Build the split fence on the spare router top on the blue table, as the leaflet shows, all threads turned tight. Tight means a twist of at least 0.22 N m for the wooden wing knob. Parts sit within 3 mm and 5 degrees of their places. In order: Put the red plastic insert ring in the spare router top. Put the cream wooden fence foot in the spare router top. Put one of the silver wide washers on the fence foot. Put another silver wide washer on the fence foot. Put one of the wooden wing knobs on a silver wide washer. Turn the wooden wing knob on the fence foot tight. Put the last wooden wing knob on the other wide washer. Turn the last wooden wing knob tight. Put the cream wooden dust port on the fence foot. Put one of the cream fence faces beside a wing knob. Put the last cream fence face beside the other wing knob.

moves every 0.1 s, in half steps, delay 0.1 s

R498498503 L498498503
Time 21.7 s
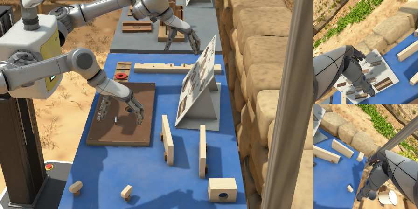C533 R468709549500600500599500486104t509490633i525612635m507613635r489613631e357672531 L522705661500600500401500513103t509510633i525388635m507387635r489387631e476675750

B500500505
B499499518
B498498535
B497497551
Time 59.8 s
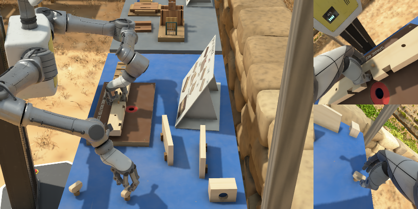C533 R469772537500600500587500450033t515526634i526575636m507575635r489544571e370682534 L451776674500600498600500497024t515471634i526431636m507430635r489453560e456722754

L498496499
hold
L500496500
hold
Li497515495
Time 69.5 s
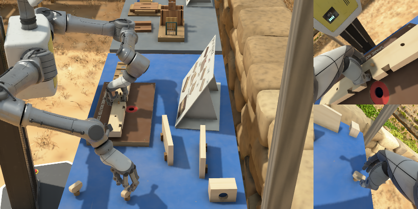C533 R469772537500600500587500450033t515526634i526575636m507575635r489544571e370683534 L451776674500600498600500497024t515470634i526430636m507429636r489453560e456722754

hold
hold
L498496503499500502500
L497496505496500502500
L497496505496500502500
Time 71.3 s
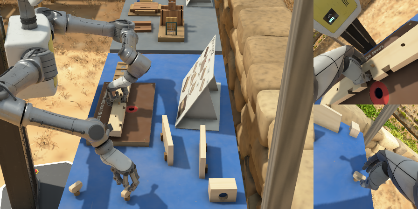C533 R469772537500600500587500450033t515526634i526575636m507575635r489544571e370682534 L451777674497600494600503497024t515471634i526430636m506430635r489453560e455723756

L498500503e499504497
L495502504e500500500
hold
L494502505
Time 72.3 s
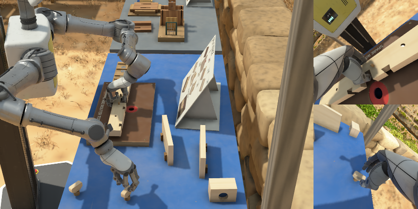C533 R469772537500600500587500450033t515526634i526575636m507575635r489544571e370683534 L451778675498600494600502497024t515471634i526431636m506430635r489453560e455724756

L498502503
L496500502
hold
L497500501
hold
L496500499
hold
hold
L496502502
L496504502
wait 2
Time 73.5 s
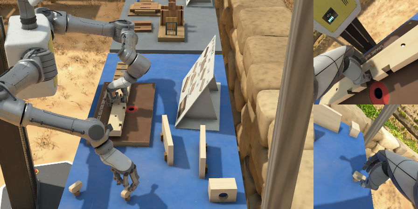C533 R469772537500600500587500450033t515526634i526575636m507575635r489544571e370683534 L451778674498600494600502497024t515471634i526431636m506430635r489453560e455724756

L496500502
L496496502
hold
hold
L494498501
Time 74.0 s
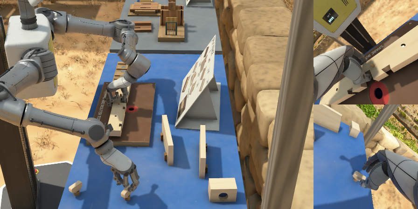C533 R469772537500600500587500450033t515526634i526575636m507575635r489544571e370683534 L451777674497600494600502497024t515471634i526431636m506430635r489453560e455724756

hold
L494498501
hold
L493500500
hold
L496502502
Lm500509497
L496504502
hold
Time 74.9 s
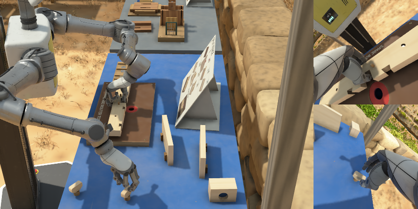C533 R469772537500600500587500450033t515526634i526575636m507575635r489544571e370683534 L451778674498600494600502497024t515472634i526431635m506431635r489453560e455724756

hold
L498500503
L499498504
L499498504
hold
L498498506
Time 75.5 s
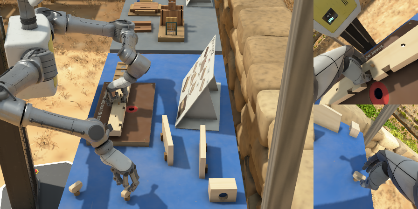C533 R469772537500600500587500450033t515526634i526575636m507575635r489544571e370683534 L451777675497600494600502497024t515471634i526431635m507430635r489453560e455724756

hold
L498500506
L499500509
hold
hold
L500502507
L498504506
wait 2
L498498506
L497494505
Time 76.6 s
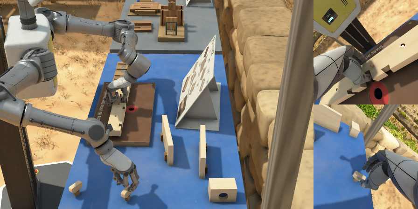C533 R469772537500600500587500450033t515526634i526575636m507575635r489544571e370683534 L451778675497600494600502497024t515471634i525431635m507430635r489453560e455724756

L498492503
L498490503
hold
hold
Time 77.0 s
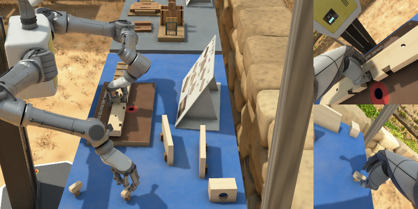C533 R469772537500600500587500450033t515526634i526575636m507575635r489544571e370683534 L451777675497600494600503497024t515471634i525431635m507430635r489453560e455724756

hold
L498496503
L499500502
L499500502
L498500499
hold
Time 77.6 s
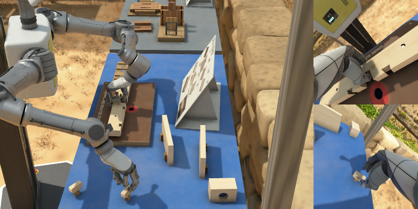C533 R469772537500600500587500450033t515526634i526575636m507575635r489544571e370683534 L451777674497600494600503497024t515471634i526431635m507430635r489453560e455724756

hold
L498498499
hold
L498496499
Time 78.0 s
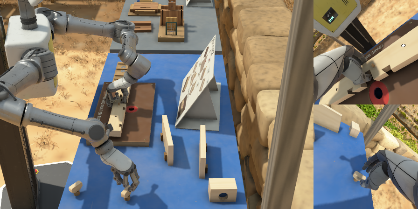C533 R469772537500600500587500450033t515526634i526575636m507575635r489544571e370683534 L451778674497600494600503497024t515471634i526431636m507430635r489453560e455724755

hold
L499494497
L499496497
hold
L498498499
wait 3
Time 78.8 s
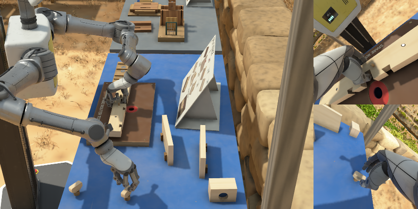C533 R469772537500600500587500450033t515526634i526575636m507575635r489544571e370683534 L451778674497600494600503497024t515471634i526431636m507430635r489453560e455724755

L496502502
L495506504
L497508505
L498506503
hold
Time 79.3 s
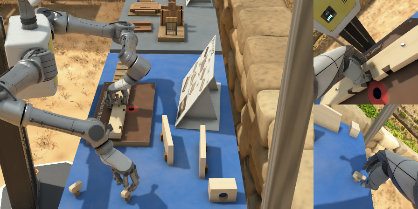C533 R469772537500600500587500450033t515526634i526575636m507575635r489544571e370683534 L451780674497600494600503497024t515471634i526431636m507430635r489453560e455726756

L498502503
hold
hold
L498504503499500502500t503486496i499507498m500505498
Lt500501500i500501500m500501500
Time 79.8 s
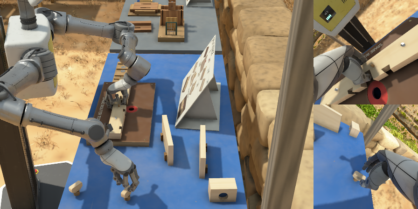C533 R469772537500600500587500450033t515526634i526575636m507575635r489544571e370683534 L451780674498600494600502497024t515471634i526431636m507430635r489453560e455726756

Li500499500m500499500
hold
Lt500501500i500498500m500499500
Lm500499500
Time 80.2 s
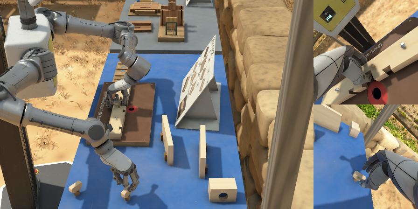C533 R469772537500600500587500450033t515526634i526575636m507575635r489544571e370683534 L451780674497600493600502497027t515472634i526429636m507428636r489453560e455726756

Lt499505500i500494500m500495500
Lt499509500i500489500m500492500r500502505
Lt498511500i500487499m500492499
Lt498511500i500489499r500501506
Lt498509501i500496500m500498500r500501506
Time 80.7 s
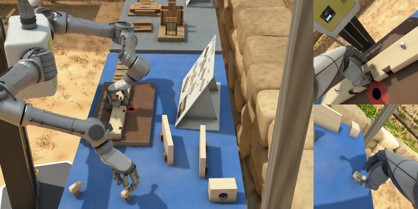C533 R469772537500600500587500450033t515526634i526575636m507575635r489544571e370683534 L451780675497600494600503497042t514477633i526418635m507420635r489455564e455726756

Lt499508501i500502501r500501505
Li500504501r500502504
L499504502i500504500r500501502
hold
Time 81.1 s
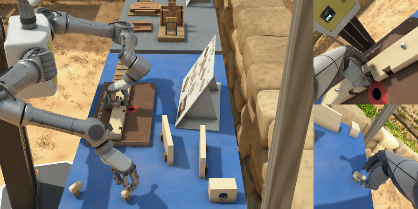C533 R469772537500600500587500450033t515526634i526575636m507575635r489544571e370683534 L450780675497600494600502497046t513481634i526418636m507419636r489456570e455726756

Lt500503501
Lt500498500i500501500m500502499
Lt500493500i500503500m500504499r500500498
Lt500499500i500499500m499500500r500500501
L497498501t500499500i500499500m500499500r500500501
L496486502
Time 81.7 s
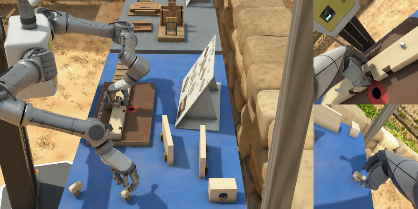C533 R469772537500600500587500450033t515526634i526575636m507575635r489544571e370683534 L451780674498600493600502497041t514479634i526421635m507421635r489457570e455726756

L497472501m500499500
L499458502e507470497
L498458503
L498466503
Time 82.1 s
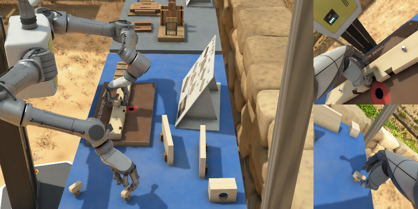C533 R469772537500600500587500450033t515526634i526575636m507575635r489544571e370683534 L451775674497600493600503497043t514479634i526419635m507419635r489457572e455723756

L497478501
hold
hold
hold
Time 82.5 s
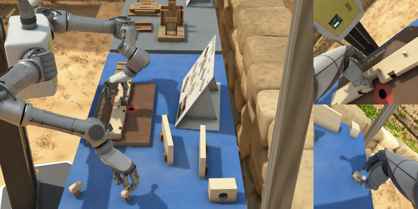C533 R469772537500600500587500450033t515526634i526575636m507575635r489544571e370683534 L451770675497600494600503497043t514479634i526419635m507419635r489457572e456720756

Lt500501500i500498500m500501500
Lt499508501i498491502m499510496
Lt497518502i496483502m499526478
Lt496525500i494477500m500532456
Lt497519499i494481498m501522456
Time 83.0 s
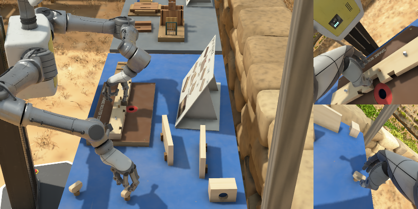C533 R469772537500600500587500450033t515526634i526575636m507575635r489544571e370683534 L451770674497600494600503497049t512487635i524410637m506432629r489457572e456720756

Lt498514497i494486497
Lm501500487
Li498496499m500500494
hold
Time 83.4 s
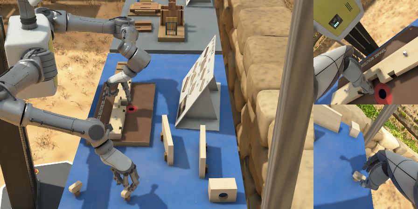C533 R469772537500600500587500450033t515526634i526575636m507575635r489544571e370683534 L451771674497600494600503497071t509508633i517389635m507453584r489457572e456720756

Lt500501500
L498488503t501494501i500503501
L497468508t501490501i500506501
L498462530t502487501i500509501
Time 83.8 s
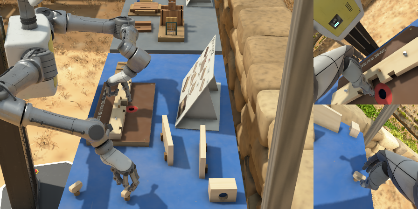C533 R469772537500600500587500450033t515526634i526575636m507575635r489544571e370683534 L451770675497600494600503497071t509509633i516389635m507453581r489457572e456719756

L499472565501500498500t502489500i500510500
L497488595t502490497i500510499
L497500610503502499500t502490494i500510497e476492588
L499508614t502490491i500510493
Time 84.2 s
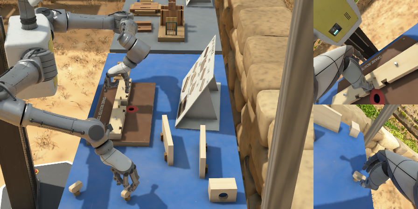C533 R469772537500600500587500450033t515526634i526575636m507575635r489544571e370683534 L451764686498600494600502497049t511493634i516402636m507453581r489457572e454716768

L499510614t502490491i500510491
L497510613504500501500t502490494i500509491
L499510614t502491497i501509495e457474582
L498510615506502499500t500497501i500499500e455458578
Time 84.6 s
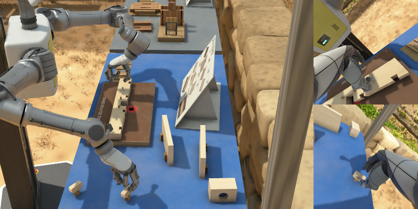C533 R469772537500600500587500450033t515526634i526575636m507575635r489544571e370683534 L450766710498600495600502496029t514480623i516416626m507453581r489457572e445716787

L498508615t499501502i500503500m500500498r500500499e450466575
L497508613t498508502i500503499m500499500r501500500e446476570
L499510614503500499500t500503498i500503498r501500500e444468566
L499510614t500499497i500502499m500500501r500500501e442466562
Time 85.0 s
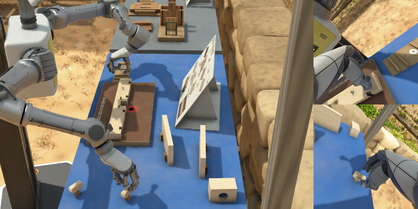C533 R469772537500600500587500450033t515526634i526575636m507575635r489544571e370683534 L450768734499600497600501496026t514480625i517420624m507453580r489457571e434709804

L497510613504502498500t501496498i500503500r499500500e443476558
L497510613t501496499e443484550
L499510614t501496500i500502500e447466541
L499520604504500501500t500499500i500502500e452476535
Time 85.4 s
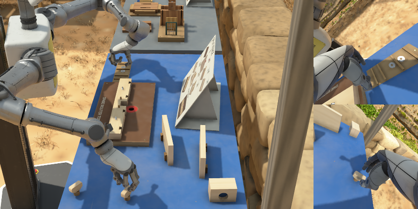C533 R469772537500600500587500450033t515526634i526575636m507575635r489544571e370683534 L450771757500600498600500495023t515478622i517424624m507453581r489457571e421704817

L497538581t500493499i501508498m500500497r500500498e467504523
L498552552t500499500i500499500m500500499r501500500e482524512
L499550526t500499500i500498500m500500501
L500534507m500500502r500500501
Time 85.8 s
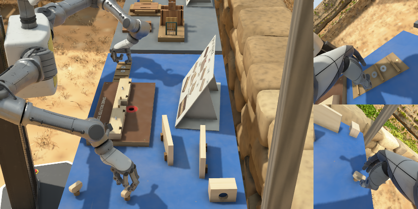C533 R469772537500600500587500450033t515526634i526575636m507575635r489544571e370682534 L449778774499600499600501495016t516473622i518429623m507453578r489457570e413702822

L497514501
hold
hold
hold
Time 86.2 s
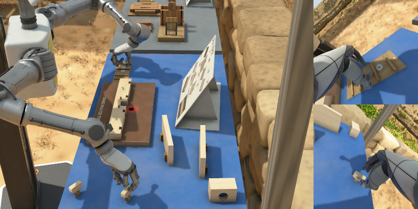C533 R469772537500600500587500450033t515526634i526575636m507575635r489544571e370683534 L450782775499600500600501495020t516475622i517424623m507453580r489457571e413705822

L501510498
L503520495
L502526497
L500524500501500498500
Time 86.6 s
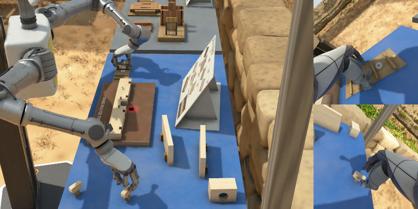C533 R469772537500600500587500450033t515526634i526575636m507575635r489544571e370683534 L450785774499600500600501495020t516475622i517424623m507453580r489457571e414707822

L497520501
L497516501
hold
L499504502
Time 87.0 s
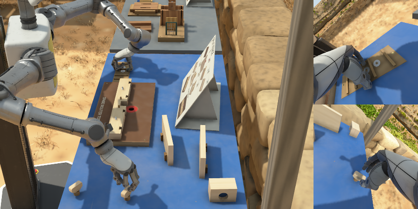C533 R469772537500600500587500450033t515526634i526575636m507575635r489544571e370683534 L450789774500600500600500495020t516475622i517424623m507453580r489457571e415709821

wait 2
Lt501497500i500502501
Lt501495500i500504501
hold
Lt501496500
Lt501496500i501504500
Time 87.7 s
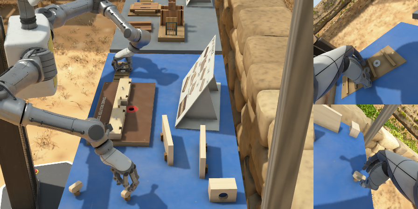C533 R469772537500600500587500450033t515526634i526575636m507575635r489544571e370683534 L450789774499600501600501495015t516471622i517426623m507453580r489457571e415710821

Lt501496500i501504500
Lt501496500i501504500
Lt501496501i500504501
Lt501496501
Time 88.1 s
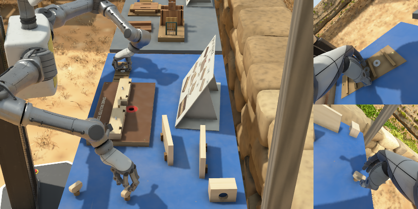C533 R469772537500600500587500450033t515526634i526575636m507575635r489544571e370683534 L450789774499600501600501495009t517466622i518429623m507453580r489457571e415710821

Lt501496500i500504501
Lt501495500i500504501
Lt500498499i500501500
Lt500495498i500504498m500500498r500500498
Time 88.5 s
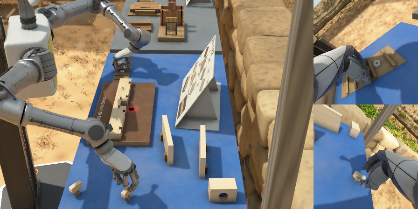C533 R469772537500600500587500450033t515526634i526575636m507575635r489544571e370683534 L450789774500600501600500495005t517463623i518431624m507453580r489457571e415709821

Lt501494498i501505498m500500496r500500497
Lr500500497
Lm500500497r500500497
Lm500500497r500500497
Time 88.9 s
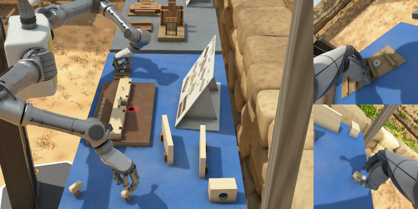C533 R469772537500600500587500450033t515526634i526575636m507575635r489544571e370683534 L450789774500600501600500495005t517463622i518430623m507453577r489457568e415710821

hold
Lt500495498m500500497r500499497
L497500501t500495498m500500497r500499497
L497492501
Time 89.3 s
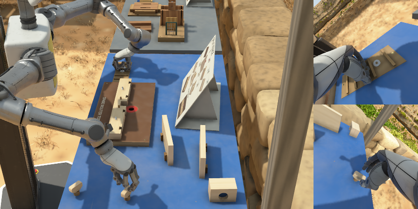C533 R469772537500600500587500450033t515526634i526575636m507575635r489544571e370683534 L450789774500600501600500495005t517463622i518430623m507453573r489456565e415710821

L497476501t500495498m500499497r500499498
L498456499498502499500t500496499i500504499
L500448483498510499500t500497499m500499500r500499501
L501452452500522500500t500497499m500500502r500500502e537474475
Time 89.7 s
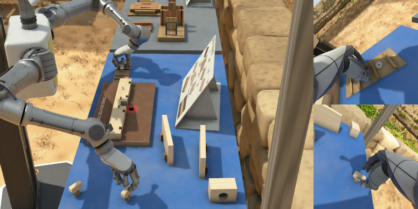C533 R469772537500600500587500450033t515526634i526575636m507575635r489544571e370683534 L450783774500600500600500494005t517463622i518431624m507452570r489455562e414707822

L503462426502532501500t500497499m500500503e561464455
L505470416500536500500t500497499e573464441
L504472413500538500500e574460432
Re497506501 L502474413499538502500e570466431
